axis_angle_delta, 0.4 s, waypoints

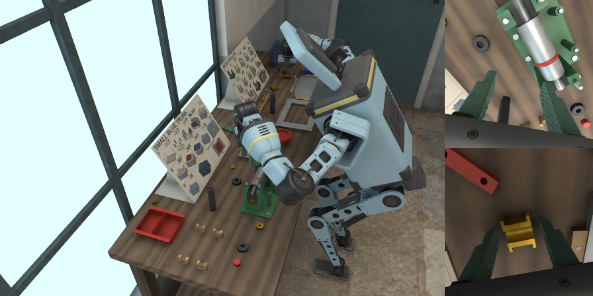R 489 -638 23, 1 0 -100, -98 -17 -1, 52. L 381 400 201, 0 1 -100, -74 68 1, 53. Base. Camera 20 1373 1083, 34 -71 -62, -92 -38 -7

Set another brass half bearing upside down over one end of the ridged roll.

right position: 0.0 0.0 0.1; rotation: -0.30 0.65 0.70 0.5; gripper: 2.0
left position: -0.1 0.0 -0.1
base: -0.1 0.0 0.0
